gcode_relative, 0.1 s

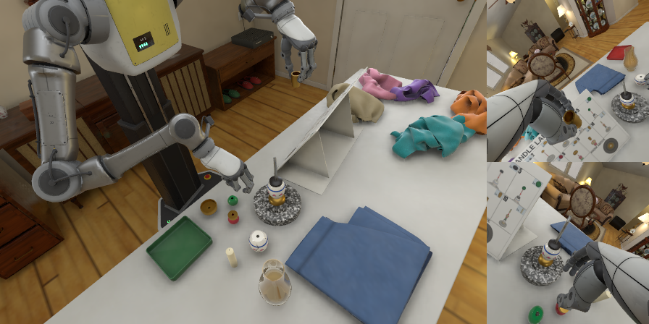R 520 -195 922, 1 8 -100, 100 0 1, 46, tips 13 20 134, 26 82 136, 7 81 135, -11 43 71. L 586 84 1145, 0 0 -100, -96 30 0, 20, tips 16 -33 133, 26 -71 135, 8 -68 136, -11 -47 60. Camera 848 -564 1492, -44 56 -70, 85 51 -12

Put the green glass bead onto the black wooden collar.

T1 G91 G1 X-12.0 Y2.0 Z-15.6 A-1.4 B0.0 C0.0 S45.8
T2 G91 G1 X0.0 Y0.0 Z0.0 A0.0 B0.0 C0.0 S5.6
